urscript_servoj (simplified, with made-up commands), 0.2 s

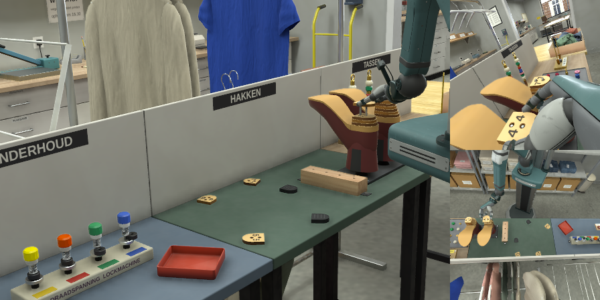R joints 13 36 131 -54 73, 615 -94 1046, 78 41 -48, 45 -89 -2, 33, tips 15 13 124, 15 78 126, 6 43 68. Torso joints 738. Base. Camera -924 1005 1440, 89 -36 -28, -39 -92 -4
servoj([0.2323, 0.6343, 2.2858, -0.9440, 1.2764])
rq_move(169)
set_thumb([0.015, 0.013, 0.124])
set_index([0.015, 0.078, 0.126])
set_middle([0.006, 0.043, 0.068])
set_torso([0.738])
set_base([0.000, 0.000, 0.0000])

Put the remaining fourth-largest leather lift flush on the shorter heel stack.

servoj([0.2333, 0.6192, 2.2906, -0.9338, 1.2758])
set_thumb([0.016, 0.012, 0.124])
set_index([0.015, 0.079, 0.126])
set_base([0.000, 0.000, -0.0001])
